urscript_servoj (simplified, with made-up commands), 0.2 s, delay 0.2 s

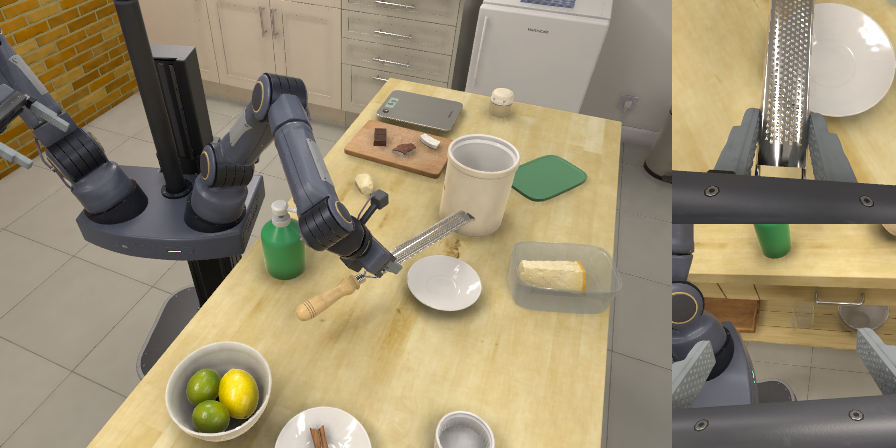R joints -50 -12 -26 101 24 75 118, 305 -62 288, 2 79 -61, 99 -9 -7, 110. L joints 33 26 6 67 121 -91 110, 366 618 106, -44 48 -76, 75 66 -2, 36. Torso joints 522. Camera 1068 608 823, -74 -10 -67, -12 99 -1
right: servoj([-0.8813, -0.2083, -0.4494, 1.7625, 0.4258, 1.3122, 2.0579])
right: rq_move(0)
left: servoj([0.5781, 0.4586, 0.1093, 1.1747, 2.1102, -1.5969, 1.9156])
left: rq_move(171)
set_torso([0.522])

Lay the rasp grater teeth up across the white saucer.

left: servoj([0.6248, 0.3919, 0.1332, 1.2385, 2.0373, -1.3940, 1.6767])
left: rq_move(193)
